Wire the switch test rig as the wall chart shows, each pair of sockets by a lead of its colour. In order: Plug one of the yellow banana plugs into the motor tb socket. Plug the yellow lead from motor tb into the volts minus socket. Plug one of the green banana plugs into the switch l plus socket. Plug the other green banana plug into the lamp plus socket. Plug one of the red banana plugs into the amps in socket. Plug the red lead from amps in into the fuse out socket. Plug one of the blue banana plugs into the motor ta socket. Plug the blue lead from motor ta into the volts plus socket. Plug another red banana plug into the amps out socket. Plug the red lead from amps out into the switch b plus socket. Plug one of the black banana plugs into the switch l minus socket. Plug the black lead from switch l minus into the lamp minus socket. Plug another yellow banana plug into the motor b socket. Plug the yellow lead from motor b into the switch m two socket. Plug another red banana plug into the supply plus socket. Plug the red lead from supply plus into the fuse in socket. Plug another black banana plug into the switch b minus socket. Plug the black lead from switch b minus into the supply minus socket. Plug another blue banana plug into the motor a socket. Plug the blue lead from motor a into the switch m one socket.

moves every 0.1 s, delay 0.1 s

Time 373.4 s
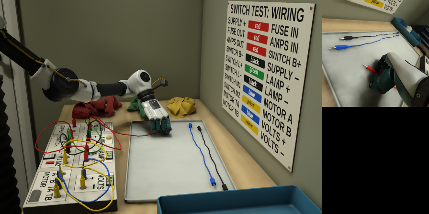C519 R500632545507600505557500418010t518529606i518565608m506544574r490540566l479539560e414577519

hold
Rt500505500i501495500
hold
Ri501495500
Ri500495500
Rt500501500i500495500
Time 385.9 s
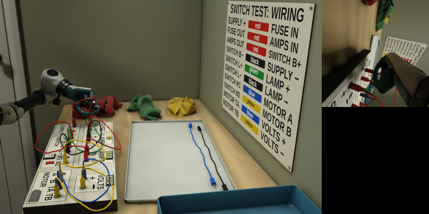C519 R434612541541553426587500549000t517537606i519552608m506545563r490543556l478542551e356597497

hold
R499502500t503515491i503486490
R499506500t503516491i503485490
R498508499
R497509499i503485489
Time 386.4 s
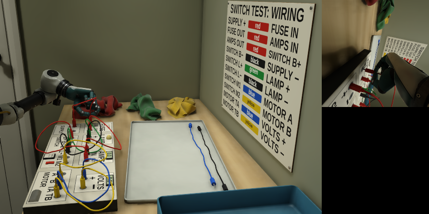C519 R434613541542553426587500549000t517537606i519552608m506545563r490543556l478542551e356597497

R497508499
R497510498
R498511498
R498510499
hold
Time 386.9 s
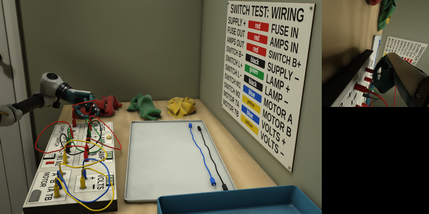C519 R434616541542553426587499549000t517538606i519553609m506545563r490543556l478542551e355598496

hold
hold
hold
R499503499t503514492i503486490m500500501r500500501l500500501
R500498499500500500500t502505498i501496495m500500502r500500503l501499504
R500497500t501495499i499508498m500500506r500498507l501498507
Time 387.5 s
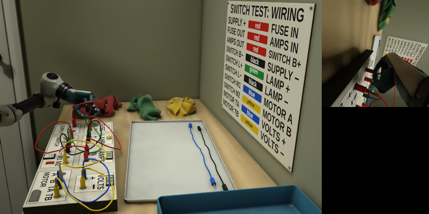C519 R434616541542553426587499549000t517538606i519553608m506545563r490543556l478542551e355598496

R499496501t501491501i499512499m500499506r500498508l501498507
R495492507t500490502i498512501m500499505
R491487514t500494501i499506501m500500503r500499503l500499502
R489479519t500499500m500500505
R489472520r500500501l500500501
